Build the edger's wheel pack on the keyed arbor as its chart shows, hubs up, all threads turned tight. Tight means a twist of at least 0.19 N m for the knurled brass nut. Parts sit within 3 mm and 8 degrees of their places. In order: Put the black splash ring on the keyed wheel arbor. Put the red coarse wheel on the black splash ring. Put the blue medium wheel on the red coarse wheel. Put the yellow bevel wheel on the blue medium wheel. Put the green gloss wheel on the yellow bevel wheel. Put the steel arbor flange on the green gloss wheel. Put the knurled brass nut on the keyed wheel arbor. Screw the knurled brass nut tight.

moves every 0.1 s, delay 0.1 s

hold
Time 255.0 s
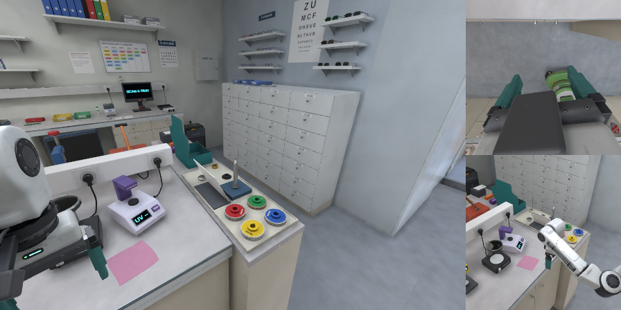C525 R435585295500600500571500571094e465552223 E455525

Re500504502
Re500509505
hold
hold
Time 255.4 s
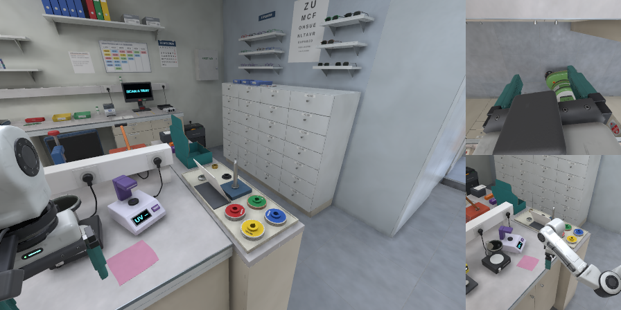C525 R434585295500600500571500571094e465554223 E455525

hold
B500499500
B501496501
R501499500 B503492501
B505488502
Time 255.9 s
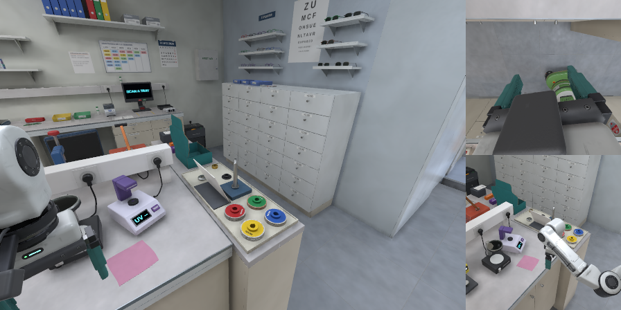C525 R434585295500600500571500571094e465555224 E455525

B506483503
B507479504
B509475504
B511471504
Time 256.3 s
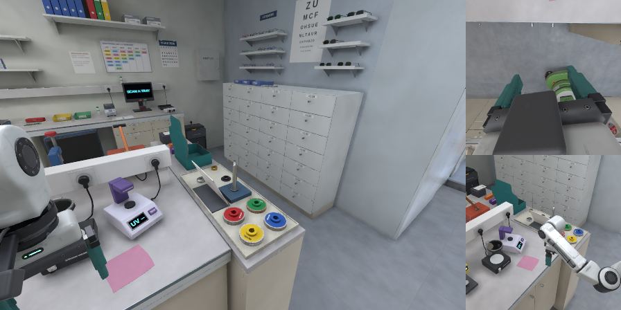C525 R435585295500600500571500571094e465555224 E455525

B512467505
B513464506
B514460507
B515457507
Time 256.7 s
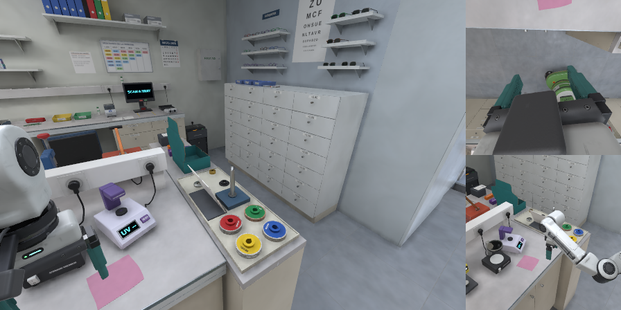C525 R435585295500600500571500571094e465555224 E455525

B517453508
B518450508
B519448509
B520445509
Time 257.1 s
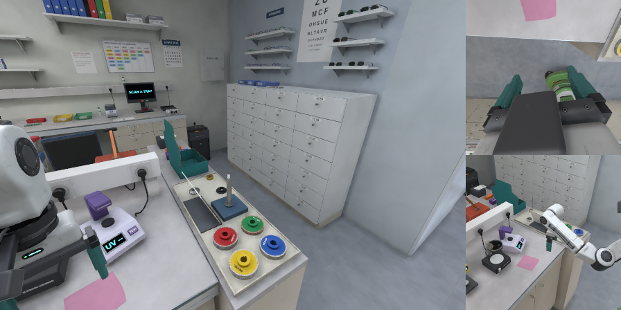C525 R435585295500600500571500571094e465554224 E455525

B521442509
B521440510
B522438510
B523437510
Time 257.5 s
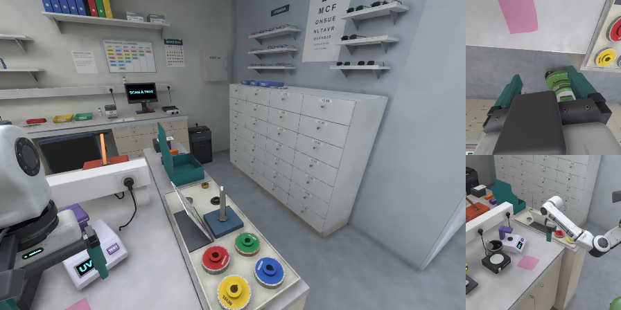C525 R435585295500600500571500571094e465555224 E455525

B524435511
B524434511
B524433511
B524432511
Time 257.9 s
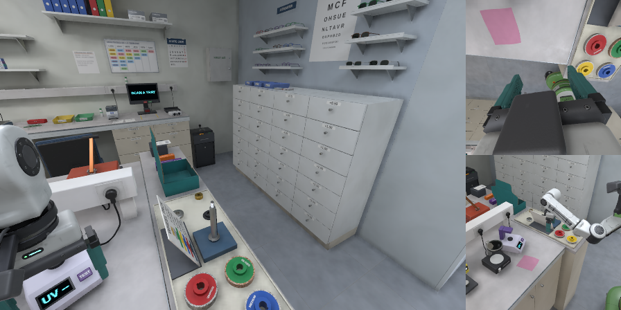C525 R435585295500600500571500571094e465555224 E455525

B525432512
B525432511
B525432511
B525432511
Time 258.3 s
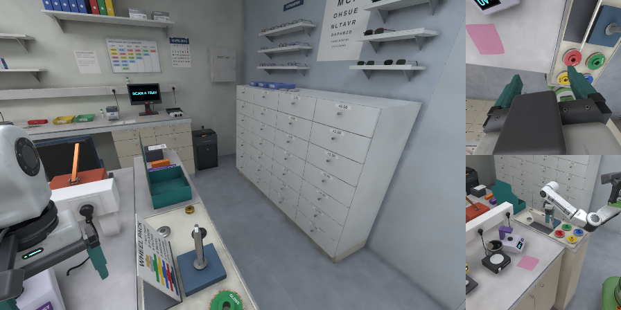C525 R435585295500600500571500571094e465554224 E455525

B524432511
B524433511
B524435511
B523437511
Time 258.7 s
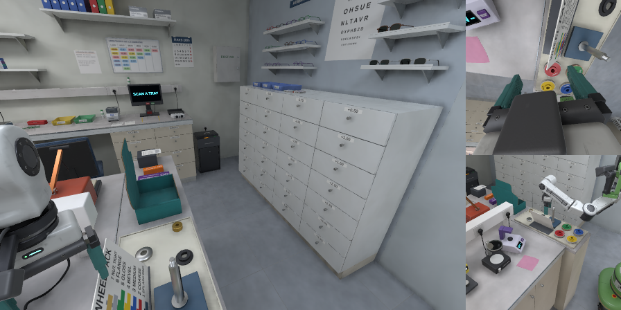C525 R435585295500600500571500571094e465555224 E455525

B522438510
B522439510
B521442510
B520444509
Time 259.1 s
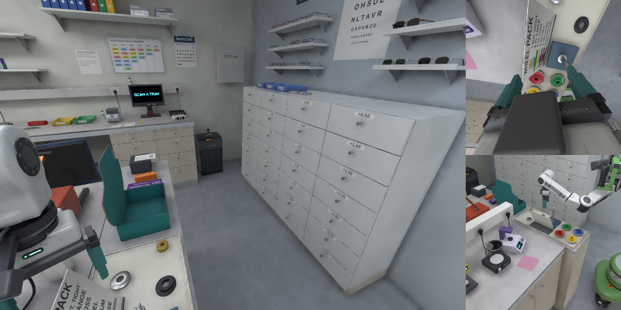C525 R435585295500600500571500571094e465555224 E455525

B519447508
B518450508
B517453508
B516456508
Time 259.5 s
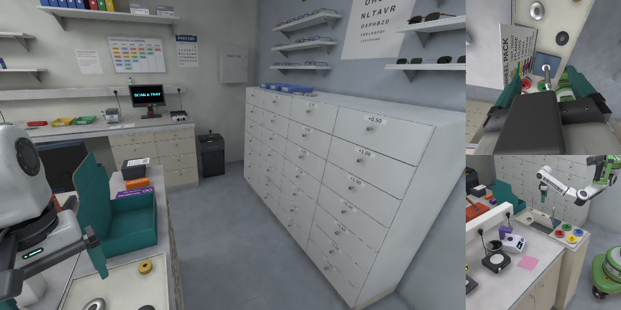C525 R435585295500600500571500571094e465554224 E455525

B515459507
B513462506
B512466505
B511470505
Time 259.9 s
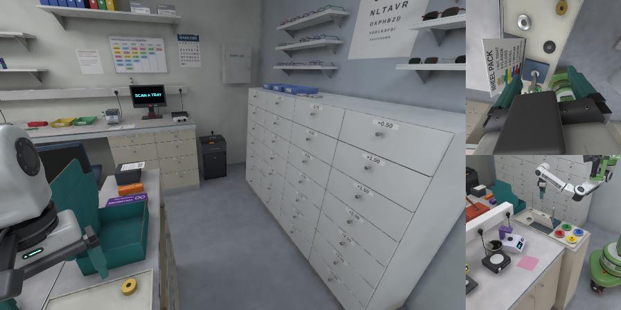C525 R435585295500600500571500571094e465554223 E455525

B509474504
B508478503
B506483503
B505487503
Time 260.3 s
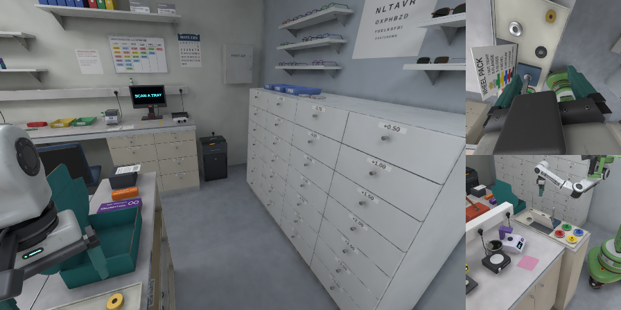C525 R435585295500600500571500571094e465555224 E455525

B503491502
B502495501
hold
hold
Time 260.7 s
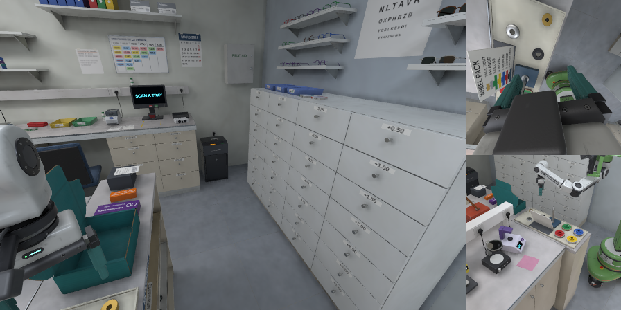C525 R435585295500600500571500571094e465555224 E455525

hold
E501501
E515510
E543528
